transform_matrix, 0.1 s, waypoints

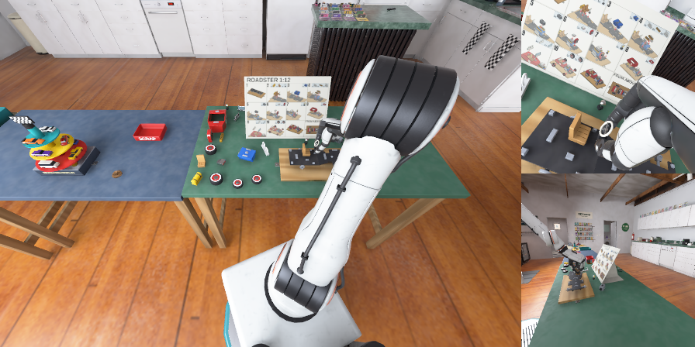R 502 -365 98, 9 19 -98, 89 -45 0, 2, tips 21 48 176, 23 80 178, 9 63 90, -15 60 80, -31 59 73. Base. Camera 10 125 733, 56 -24 -79, -39 -92 0
matrix: 0.439 0.894 0.090 0.502 0.874 -0.448 0.189 -0.365 0.209 -0.004 -0.978 0.098; gripper: 0.002; thumb: 0.021 0.048 0.176; index: 0.023 0.080 0.178; middle: 0.009 0.063 0.090; ring: -0.015 0.060 0.080; little: -0.031 0.059 0.073
base: 0.000 0.000 0.000

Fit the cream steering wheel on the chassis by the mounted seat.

matrix: 0.440 0.894 0.086 0.503 0.874 -0.448 0.187 -0.365 0.205 -0.007 -0.979 0.091; gripper: 0.000; thumb: 0.022 0.060 0.173; index: 0.025 0.067 0.174; ring: -0.015 0.061 0.080; little: -0.030 0.059 0.074
